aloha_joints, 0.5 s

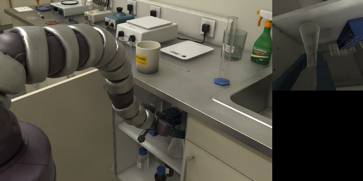R joints 39 33 -8 16 36 -14 -14, 661 -453 641, 53 -63 -57, 77 64 0, 33. Torso joints 210. Camera -381 -342 1402, 88 7 -48, 8 -100 1
[0.685, 0.577, -0.143, 0.282, 0.626, -0.248, -0.245, 0.29, 0.210]

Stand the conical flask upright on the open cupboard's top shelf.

[0.687, 0.577, -0.143, 0.282, 0.624, -0.249, -0.244, 0.51, 0.210]
